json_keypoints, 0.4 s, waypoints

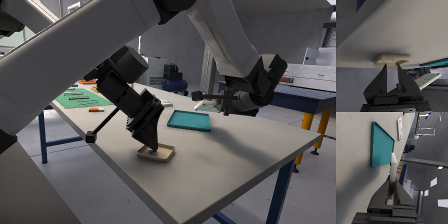R 649 -256 116, 67 65 -37, 29 23 93, 12. L 419 -216 26, 61 -46 -64, 61 79 1, 28. Camera 84 -553 241, 73 64 -26, 68 -73 9
{"right": {"points": [568.3, -333.5, 159.5, 644.3, -259.7, 100.8, 653.5, -252.4, 130.4]}, "left": {"points": [345.4, -160.3, 102.6, 433.5, -196.9, 26.0, 404.3, -234.8, 25.5]}}

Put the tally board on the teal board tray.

{"right": {"points": [609.1, -214.8, 177.9, 694.7, -148.5, 125.1, 700.9, -143.8, 145.4]}, "left": {"points": [333.5, -111.6, 164.4, 418.9, -142.2, 82.3, 391.2, -181.2, 82.0]}}
